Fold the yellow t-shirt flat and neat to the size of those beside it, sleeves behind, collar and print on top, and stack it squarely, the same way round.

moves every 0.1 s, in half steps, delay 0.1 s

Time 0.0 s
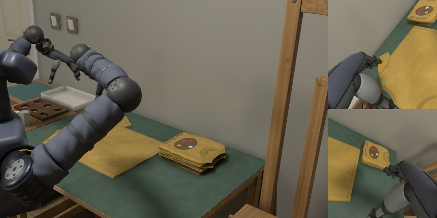C522 R460634598500600500586500550096t515488623i521606624m504606625r487607622l472604602e479595515 L403638672500600500414500449096t515512623i521394624m504394625r487393622l472396602e324644656

hold
B500500505
B500500518
L498500499 B500500535
L496500501 B500500550
R495500503 L495500503 B500500560
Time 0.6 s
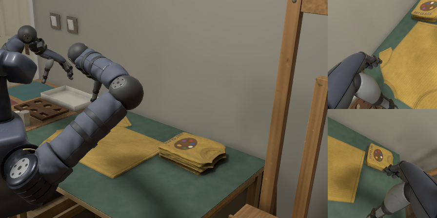C522 R453635606500600500581500558096t515488623i521606624m504606625r487607622l472604602e480595525 L389638674500600500419500442096t515512623i521394624m504394625r487393622l472396602e312644650

L496500501 B500500565
B500500564
B500500558
B500500548
B500500533
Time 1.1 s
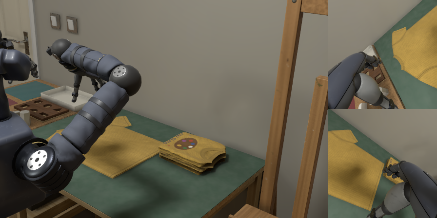C522 R431635622500600500565500576096t515488623i521606624m504606625r487607622l472604602e477595549 L352638673500600500435500424096t515512623i521394624m504394625r487393622l472396602e286645632

L504498499 B500500516
R505500497 L506498500
hold
L503500499
hold
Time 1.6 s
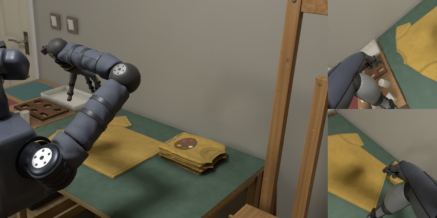C522 R430635622500600500564500577096t515488623i521606624m504606625r487607622l472604602e477595551 L351637672500600500436500423096t515512623i521394624m504394625r487393622l472396602e283644630

hold
hold
hold
hold
hold
Re502496501 Le500500500
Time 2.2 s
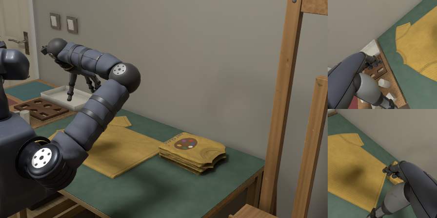C522 R430635622500600500564500577096t515488623i521606624m504606625r487607622l472604602e477595551 L351638672500600500436500423096t515512623i521394624m504394625r487393622l472396602e283644630

R500502500e503490503 L500502500e498500499
Re505488504 Le499500497
Re505486504 Le499500497
Re505484504 Le499498497
Re506482506 Le499498496
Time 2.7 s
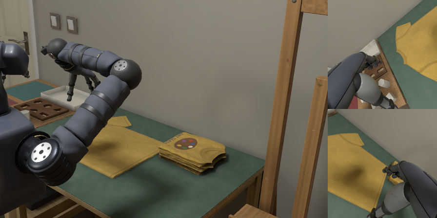C522 R430635622500600500564500577096t515488623i521606624m504606625r487607622l472604602e478591552 L351638672500600500436500423096t515512623i521394624m504394625r487393622l472396602e282644629

Re506480506 Le499498496
Re506478506 Le500498494
Re506476506 Le501496492
Re506476508 Le499496491
Re506476508 Le499496489
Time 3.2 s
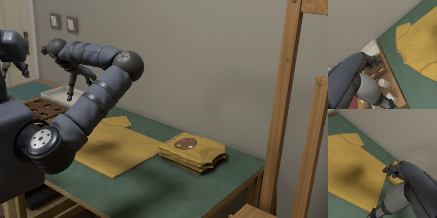C522 R430635622500600500564500577096t515488623i521606624m504606625r487607622l472604602e479585554 L351638672500600500436500423096t515512623i521394624m504394625r487393622l472396602e282643628

Re506476508 Le499496489
Re506476508 Le500494487
Re505476510 Le500494487
Re503476509 Le501492485
Re503476509 Le501492485
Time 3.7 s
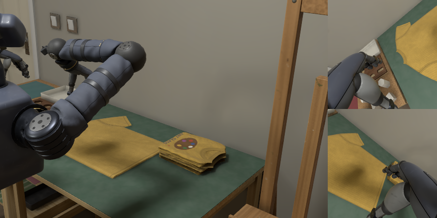C522 R430635622500600500564500577096t515488623i521606624m504606625r487607622l472604602e481578557 L351638672500600500436500423096t515512623i521394624m504394625r487393622l472396602e282641624

Re503476509 Le501492484
Re503476509 Le501490484
Re503478509 Le499488483
R501498498e501480509 Le499488483
Re502484507 L500498500e500490487
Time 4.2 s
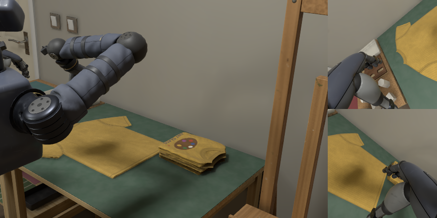C522 R430635622500600500564500577096t515488623i521606624m504606625r487607622l472604602e481572559 L351638672500600500436500423096t515512623i521394624m504394625r487393622l472396602e282638619

Re500488506 Le501492490
Re501490504 Le501494492
hold
R500498500e499496502 L501498498e499496496
hold
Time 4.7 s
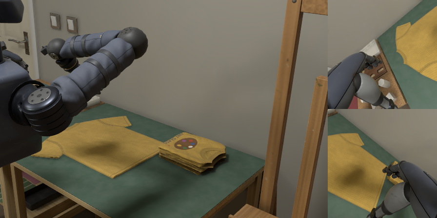C522 R430634622500600500564500577096t515488623i521606624m504606625r487607622l472604602e482570560 L351638672500600500436500423096t515512623i521394624m504394625r487393622l472396602e282637617

hold
hold
hold
R508504496t500507501i500493501m500492500r500493500l500495503 L504506499t500493501i500507501m500507500r500508500l500505503
R513512492t500512501i500488501m500488500r500488500l500491505 L511514499t500489501i500512501m500512500r500512500l500509505
R518518489t500512501i500486501m500488500r500488500l500491504 L516520497t500488501i500514501m500512500r500512500l500509504
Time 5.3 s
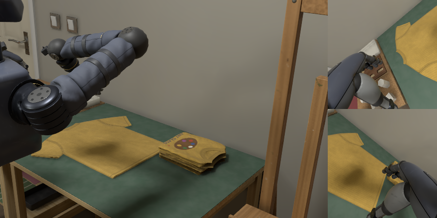C522 R432636621500600500564500577084t515497624i521596626m504597625r488597622l472598606e483570560 L352640672500600500436500423085t515503624i521404626m504403625r487403622l472402606e283637617

R523518489t500512500i500489500m500488500r500488500l501490504 L518524497t500488500i500511500m500512500r500512500l501510504
R525522487t500512500i500489500m500488500r500488500l501492503 L518528496t500488500i500511500m500512500r500512500l501508503
R523526487t500512500i500489500m500488500r500488500l500490502 L518530496t500488500i500511500m500512500r500512500l500510502
R526528485t500512500i500489500m500488500r500488500l500487501 L519534494t500488500i500511500m500512500r500512500l500513501
R528532484t500510500i500496500m500498500r500495500l500493500 L521536492t500494500i500502500m500501500r500505500l500506500
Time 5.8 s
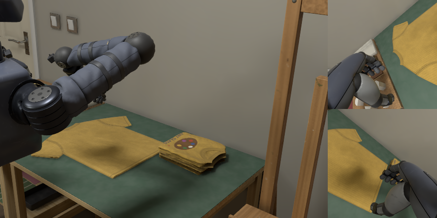C522 R438643618500600500564500577052t515513624i521580626m504580625r488581622l472583610e488574556 L357647671500600500436500423053t515487624i521420626m504419625r488419622l472417610e283639616

R530534485t500501500i500498500m500498500r500498500l500500499 L523538489t501481497i500509499m500504499r500504500l500504499
R531536483t500501500i500497500m500498500r500498500l500499500 L523540489t500498500i500502500m500503500r500502500
R529538482t501516497i500489498m500492499l500498500 L523542489t501488498i500510499m500507499l500502500
R528540484t500502500i500498500m500497500 L523542487t499506501i500499500m500502500
R528542486i500502500 L524544485i500498500
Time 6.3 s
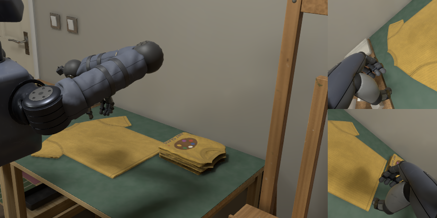C522 R447654613500600500564500577035t515524624i521572625m504575625r488577622l472579609e495580551 L364660668500600500436500423036t515477624i521427625m504425625r488424622l473422609e283642613

R526544485 L523544482
R526546485 L523546482
R525546487 L523546482
R520546490 L521544480
R518548491 L521544480
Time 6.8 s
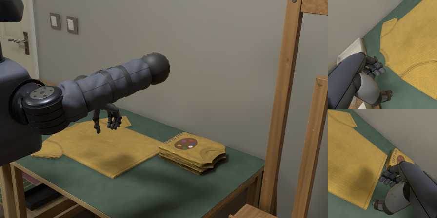C522 R453666610500600500564500577042t515518624i521576625m504575625r488577622l472579609e499587548 L369671663500600500436500423042t515481624i521425625m504424625r488424622l473422609e285647611

R518548491 L520544479
R517548493 L518544478
R513546494 L515542473
R510546495 L514540471
R509546497 L509540472
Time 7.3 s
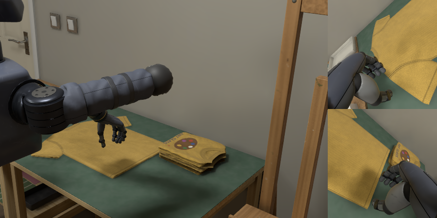C522 R457679609500600500564500577042t515518624i521576625m504575625r488577622l472579609e501596547 L374683657500600500436500423042t515481624i521425625m504424625r488424622l473422609e287652606

R508546496 L509538472
R505542497 L508534471
R505540497e498522506 L506532470
R505540497e496520505 L505530472e501506485
R505538497 L504528474e499508478
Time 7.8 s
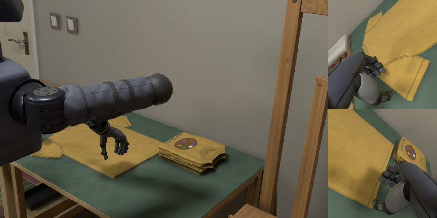C522 R459691608500600500564500577042t515518624i521576625m504575625r488577622l472579609e501603548 L376693649500600500436500423042t515481624i521425625m504424625r488424622l473422609e287656599

R503532499 L504526476
R502528501 L503522478
R500526500 L502518482
R500520500 L502514486
R500510500 L501508492
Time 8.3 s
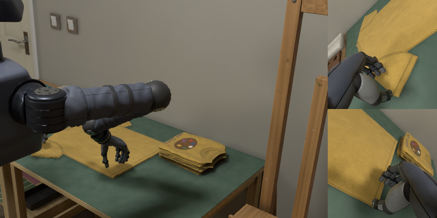C522 R459699608500600500564500577042t515518624i521576625m504575625r488577622l472579609e500608549 L377699643500600500436500423042t515481624i521425625m504424625r488424622l473422609e287659593

hold
R500500500 L500500500
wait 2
R500502500 L500504500
R502506501 L500508500
R502510501 L502510501
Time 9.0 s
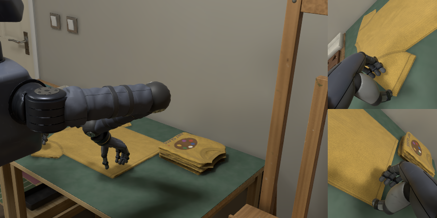C522 R459700608500600500564500577042t515518624i521576625m504575625r488577622l472579609e500609549 L377700643500600500436500423042t515481624i521425625m504424625r488424622l473422609e288659593

R502510501 L502510501
R501510503 L502510501
R501512503 L500510500
R502512501 L502510501
R502510501 L502512501
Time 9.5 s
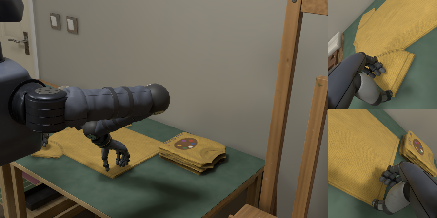C522 R460703608500600500564500577042t515518624i521576625m504575625r488577622l472579609e499611549 L377703643500600500436500423042t515481624i521425625m504424625r488424622l473422609e288660592

R502510501 L502512501
R502510501 L499510502
R500510500499500502500 L499508502
R500508500 L502506501
L502504501
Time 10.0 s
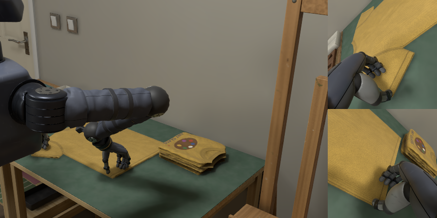C522 R460705609499600500564500577042t515518624i521576625m504575625r488577622l472579609e499612549 L378706644500600500436500423042t515481624i521425625m504424625r488424622l473422609e289661591

hold
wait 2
R500502500 L501502498
R500506500 L501504498
R500508500 L500506500
R500506500 L500506500
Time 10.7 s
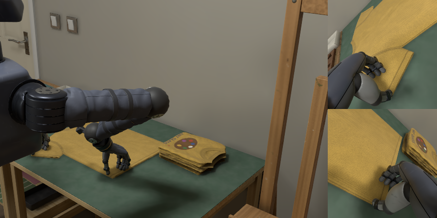C522 R460707609499600500564500577042t515518624i521576625m504575625r488577622l472579609e499613550 L378707644500600500436500423042t515481624i521425625m504424625r488424622l473422609e289661591

R500506500 L500504500
R500506500 L500504500
R500508500 L500504500
L500504500
Rm500502501
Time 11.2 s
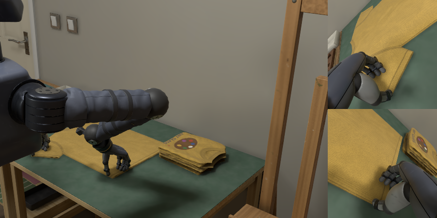C522 R460707609500600501564500577042t515518624i521575625m504575625r488576622l472579609e498614550 L378707644500600500436500423043t515482624i521425625m504424625r488424622l473422609e289661590

Lt501501500m500500501
Ri500502501
hold
Rt500502500i500500501m500500501r500498500l500499500 Lt500499500i500501500m500502500r500502500l500501500
R500506500t500505500i500495500m500496500r500495500l500496500 L499506502t500496500i500505500m500505500r500505500l500504500
R501506503t500505500i500494500m500495500r500495500 L501506503r500505500
R503508503t500505500i500493500m500495500r500495500l500496500 L503506503t500496500i500505500m500505500r500505500l500504500
R501508503t500505500i500494500m500495500r500495500l500496500 L503508503t500496500i500505500m500505500r500505500l500504500
R502506501t500505500i500493500m500496501r500495500l500496500 L503508503t500496500i500505500m500505500r500505500l500505500
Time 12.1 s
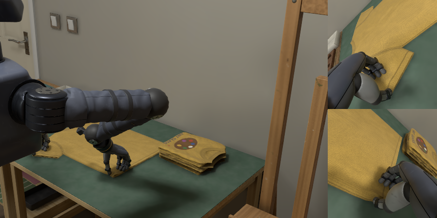C522 R461707610500600501564499577032t515523625i521570626m504570625r488570622l472574609e498614550 L378707644500600501436501423034t515478624i521430625m504430625r488430622l472426609e290662591

R502506501497500501500t500505499i500493499m500495500r500495500l500495500 L501506503t500496500i500505500m500505500r500505500l500505500
R501508503t500505500i500493500m500495500r500495500l500495500 L501506503t500496500i500505500m500505500r500505500l500505500
R501508503t500504500i500494500m500495500r500495500l500495500 L503508505t500495500i500505500m500505500r500505500l500505500
R501508503t500504500i500494500m500495500r500495500l500495500 L503508505t500495500i500505500m500505500r500505500l500505500
R501508503t500504500i500493499m500495500r500495500l500494500 Lt500495500i500505500m500505500r500505500l500506500
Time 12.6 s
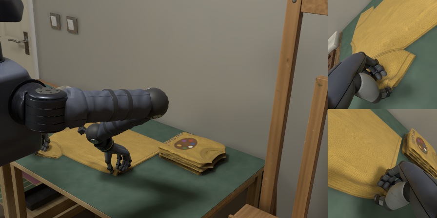C522 R462707611500600501564499577017t515530625i521561626m504562625r488562622l472567609e498613550 L379707645501600501436501423022t515473624i521437625m504437625r488438622l472434609e291662592

R502506501t500505500i500493500m500495500r500495500l500494500 L501508503t500495500i500505500m500505500r500505500l500506500
R502506501t500505500i500494500m500495500r500494500l500494500 L503508505t500495500i500505500m500505500r500505500l500506500
R501508503t500505500i500494500m500495500r500494500l500494500 Lt500495500i500505500m500505500r500505500l500506500
R501508503t500506500i500493499m500495500r500494500l500494500 L501508503t500494500i500505500m500505500r500505500l500506500
Rt500507499i500493498m500495500r500494500l501494500 L501508503t500494500i500505500m500505500r500506500l501506500
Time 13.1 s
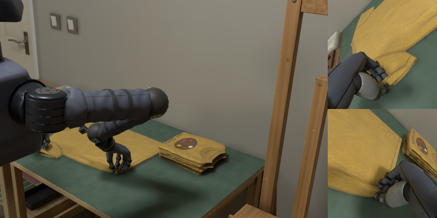C522 R462707612500600500564500577005t515534625i521553626m504555625r488554622l472557610e498613550 L380707646501600501436501423008t515467625i521444626m504445625r488445622l472444610e292663593

Rt500503499m500495500r500494500l501494500 Lt500494500i500506500m500505500r500506500l501506500
Rt500502499i500498499m500494500l501495500 Lt500494500i500506500m500505500r500505500
Rt500508498i500497499m500499499 Lt500492500i500506499m500505500
Rt502526491i499488495m501496497 Lt500492498i500504499m500502499
Rt504541480i498480490m501492494 Lt502475490i499514495m501506497
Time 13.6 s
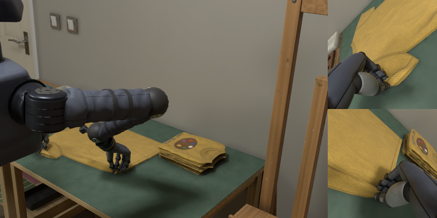C522 R463707612500600500564500577002t515534625i521551626m504550625r488547622l473550610e498613550 L380707647500600501436501423000t515463626i521448626m504450626r487453622l473451610e292663593

Rt506546473i497475487m501488493 Lt505460479i497523489m501511494
Lt507453472i496527486m501514493
hold
hold
Rt506545474
Lt507455472
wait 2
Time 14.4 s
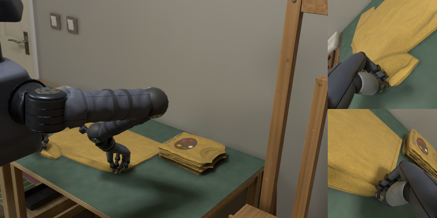C522 R462707612500600500564500577000t515537625i521551626m504551625r487547622l473549610e498613550 L380707647500600500436501423000t514460625i522448626m504450626r488453622l473451610e292663593

R502506501
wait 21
R502504501 L499504502
R502502501 L501496504
R502498501 L504488508m501513492
R504496501 L507482511
R504494501 L509476511
R504490501t506545473i497473485m501487493 L510472514i496528485m502513493
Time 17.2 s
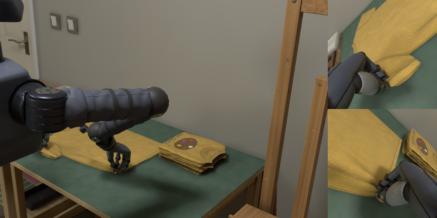C522 R463706612500600500564500577000t515537625i521551626m504551625r488547622l473549610e499612550 L381704648500600500436500423000t514460625i522448626m503451625r488453622l473451610e293663596

R503490503497500501500 L511470516497500501500
R503490505494500504500 L516468520497500503500
R503490505492500506500 L522466524494500504500
R506490506491502508500 L525464527494500504500
R506492506491502508500 L525464532494500504500
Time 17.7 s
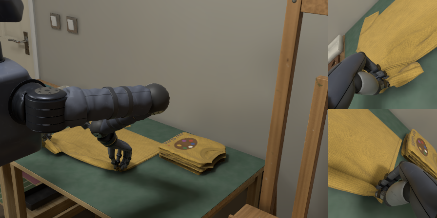C522 R464704613497600495564506577000t515538625i521551626m504551625r488547622l473549610e499609550 L386695654498600497436496423000t515460625i522448626m505450626r488453622l473451610e300663607

R506492506489500507500 L527468534494500506500
R508492509489498509500 L529472533494500506500
R508494509488500511500 L529476533492500506500
R508496509488500511500i497473486 L529480533491500508500
R508494509488500511500 L527480532491500508500
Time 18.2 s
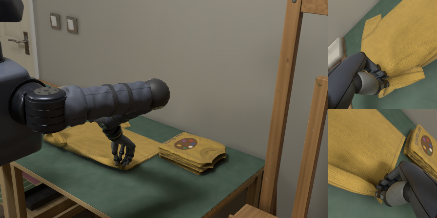C522 R465702615488598485563520575000t515538625i521551626m504551625r488547622l473549610e499606550 L393688663492599490437487423000t515460625i522448626m505450626r488453622l473451610e313663621

R510494509488500511500 L527482532491500508500
R510496509488500511500 L526486530492500506500
R508498509489500509500 L523490527494500506500
R506498506491500508500 L519492525494500506500
R504498506494500506500 L518494521494500504500
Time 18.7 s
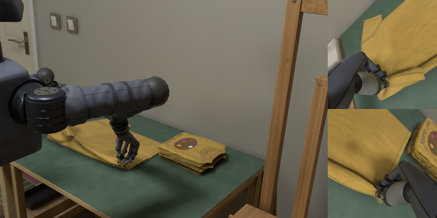C522 R467701617479594474561534572000t515538625i521551626m504551625r488547622l473549610e498605551 L400684671485597482438477425000t515460625i522448626m505450626r488453622l473451610e325660630

R505498504494500504500 L514496515
L508498507499500502500
hold
R500500500
hold
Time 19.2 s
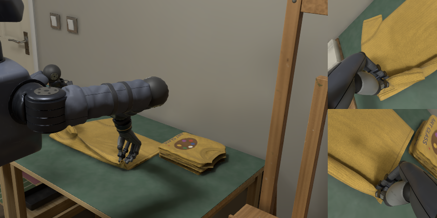C522 R468700618476593471559538571000t515538624i521551626m504551625r488547622l473549610e498605552 L402683673483596480439474426000t515460625i522448626m505450626r488453622l473451610e329660632

hold
hold
hold
hold
hold
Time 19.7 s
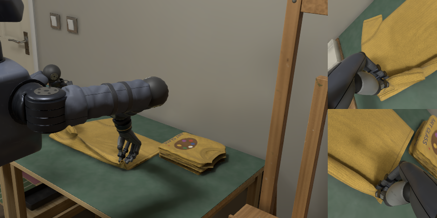C522 R468700618476593471560537571000t515538624i521551626m504551625r488547622l473549610e498605552 L402683673483596480439474425000t515460625i522448626m505450626r488453622l473451610e329660632

hold
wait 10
R501500503497500503500 L504502506497500501500
R504500506494500504500 L509506511495500503500
R506500506492500506500 L513508517494500504500
R508500509491500508500 L515510518492500506500
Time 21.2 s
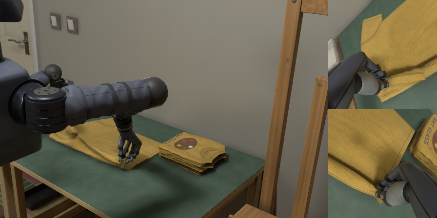C522 R469700618475591468559541570000t515538624i521551626m504551625r488547622l473549610e497606553 L403684675482596478439471426000t515460625i522448626m505450626r488453622l473451610e332659633

R508502509491500510500 L519512519491500508500
R508502509488500511500 L518514521491500508500
R507502511488500511500 L520516523491500508500
R507502511488500511500 L519518525491502510500
R508504509487500513500 L522520524489500509500
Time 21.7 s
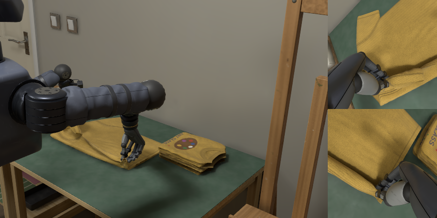C522 R470700621466585459554553565000t515538624i521551626m504551625r488547622l473549610e495610555 L408688681475592469441460429000t515460625i522448626m505450626r488453622l473451610e343656638

R508502509487500513500 L520520523489500509500
R508504507488500511500 L520522521491500508500
R506502508489500507500 L518522521494500504500
R504504506491500508500 L516522520496500505500
R504504506491500508500 L515524518496500505500
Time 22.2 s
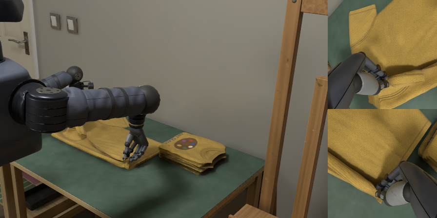C522 R472701622458576450548566558000t515538624i521551626m504550625r488547622l473549610e490615559 L413693687468586461445450434000t515460625i522448626m505450626r488453622l473451610e355651641

R505504504492500506500 L514524515496500505500
R505506504492500506500 L514522515494500504500
R503506503494500506500 L512522515
R501504503494500504500 L509520511497500503500
R501502503495498503500 L506516508
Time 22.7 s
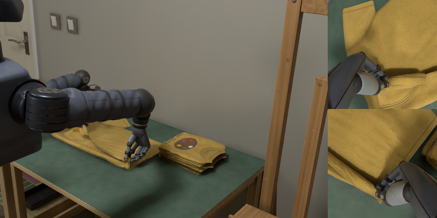C522 R473702623454569444544573553000t515538624i521551626m504550625r488547622l473549610e485619563 L416700691465583457447444436000t515460625i522448626m505450626r488453622l473451610e364647642

R502502501497500503500 L506510506497500501500
L503506503
R500500500
hold
hold
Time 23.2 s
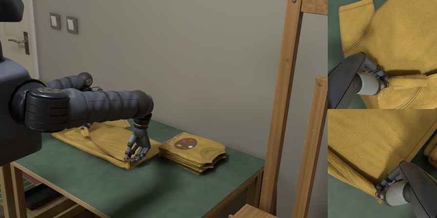C522 R473702624452567443543574551000t515538624i521551626m504550625r488547622l473549610e484620564 L418702692464582456447443437000t515460625i522448626m505450626r488453622l473451610e366645642

Rt506544474
Rt505538480i497478489m501491495r500503500l499503500 Lt506462478i496523489m500510494r500497500l499497500
R500498500503500497500t502514493i499499498m500505499r499511501l497513501 L500498500503500499500t502486492i498504497m499495498r499489501l496488501
R501498498506500496500t500487500i500516501m499520501r499521501l498520501 Lt500514500i499484500m499484500r499479501l498479501
R501496498506500496500t499479500i499520500m499517500r500521500l500520500 L500498500503500497500t500523500i499479499m499480500r500479500l501477500
R500496500506500494500t499475501i499521498m499518500r501514499l501513499 L500498500505500497500t501527501i499477499m499483500r501486499
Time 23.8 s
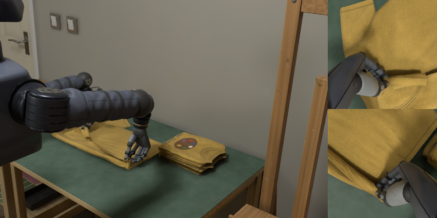C522 R473702624454569445544572553011t516536623i521560626m504563625r487562623l470565611e486619562 L418702692465583457447444436008t515463623i521441626m504440625r487438623l470435611e365646642

R499498502509500492500t499487501i500511499m500509500r501510499l501508499 L500498500505500497500t500514500i499489499m500489500r501491499l502492499
R500498500509500492500t500497500l501505499 L500498500505500497500t500503500i500497500
R501496498508500494500e513480494 L500498500505500497500m500498500
R501496498508500494500i500499500 L500498500504500495500
R500496500509500492500 L500498500504500495500r500499500
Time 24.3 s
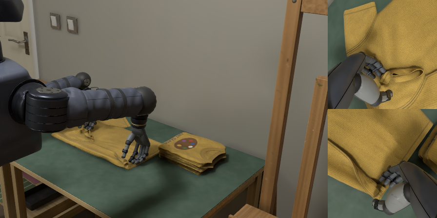C522 R473702624459576450549565559042t515519624i521575626m504575625r488576622l472577609e490614560 L418701692467586461445449434042t515481624i521425625m504425625r488425622l472423610e362648641

R500498500506500494500 L501498498503500497500
R500498500506500496500 L501498498503500497500
R500498500506498496500
R500498500504500495500 L500500500503500499500
hold
